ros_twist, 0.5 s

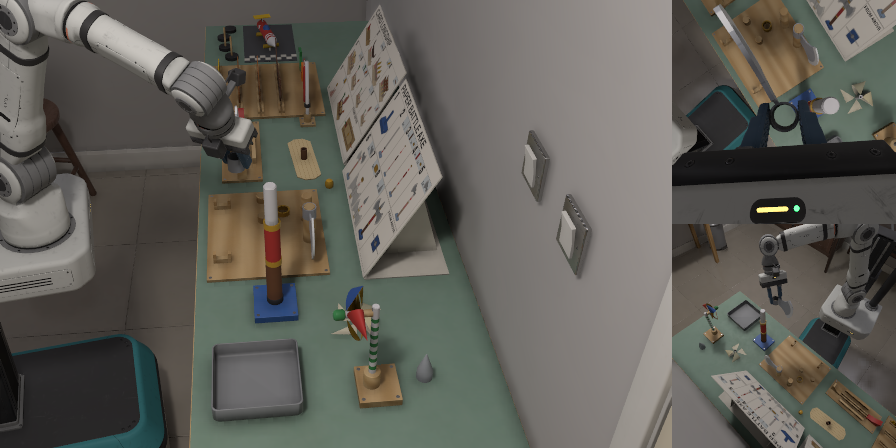R 478 -271 348, 28 38 -88, 79 -61 -1, 31. Base. Camera 309 -1521 1167, 22 76 -61, 96 -27 1

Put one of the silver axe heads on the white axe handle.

twist: {linear: {x: 0.082, y: -0.046, z: -0.006}, angular: {x: 0.00, y: 0.00, z: 0.11}}
gripper: {position: 0.028}
cmd_vel: {linear: {x: 0.000, y: 0.000}, angular: {z: 0.000}}
